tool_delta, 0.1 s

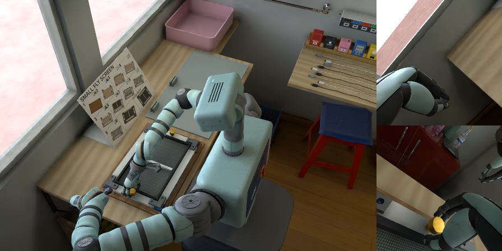R -232 1327 802, 0 100 0, -68 1 -73, 34, tips 13 16 104, 18 62 105, 3 63 105. L -413 1258 681, -8 100 4, 90 9 -42, 0, tips 12 -35 104, 18 -42 105, 4 -41 105. Base. Camera 1384, 0 75 66, 100 0 0

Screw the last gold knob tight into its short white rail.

R499501499500500462499t500500500i500500500m500500500 L500500500t501496499i500503499m500501500 B500500500
